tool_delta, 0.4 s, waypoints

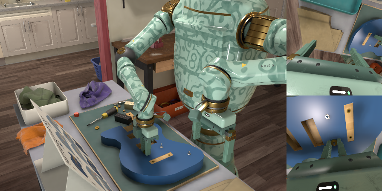R -12 663 863, -1 100 0, 50 0 -87, 20. L 172 469 623, 0 100 1, -50 -1 87, 110. Base. Camera 733, -1 44 90, 100 3 0

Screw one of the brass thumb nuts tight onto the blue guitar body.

R498500500499500599480 L501500500 B500500500
